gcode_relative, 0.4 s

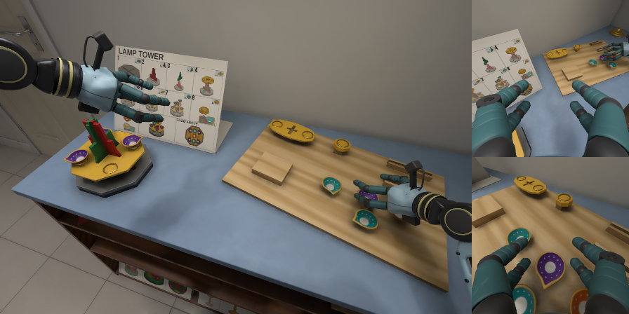R 521 -338 869, 78 25 -57, 31 -95 0, 65, tips 19 -41 131, 19 40 131, -19 40 131, -19 -41 131. L 546 205 1095, 53 -62 -57, -76 -64 -1, 64, tips 19 40 131, 19 -40 131, -19 -40 131, -19 40 131. Base. Head 3 45. Camera 134 4 1352, 70 4 -71, 5 -100 0

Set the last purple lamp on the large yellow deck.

T1 G91 G1 X0.1 Y0.1 Z-18.8 A0.0 B0.0 C0.0 S64.7
T2 G91 G1 X0.0 Y0.0 Z0.0 A0.0 B0.0 C0.0 S63.5
